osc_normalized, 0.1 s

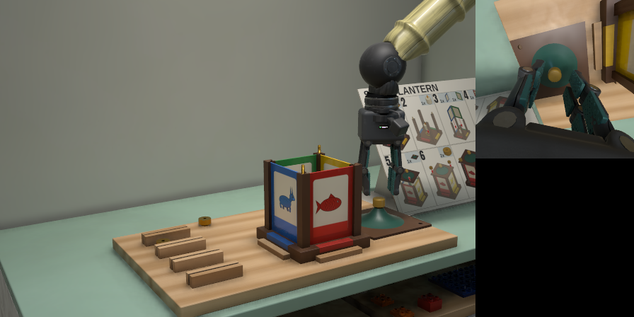R 608 -189 104, 0 0 -100, 79 61 0, 42. Camera 73 886 430, 62 -75 -22, -77 -64 -3

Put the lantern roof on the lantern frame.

[0.000, 0.000, -0.015, 0.000, 0.000, 0.000, 0.25]
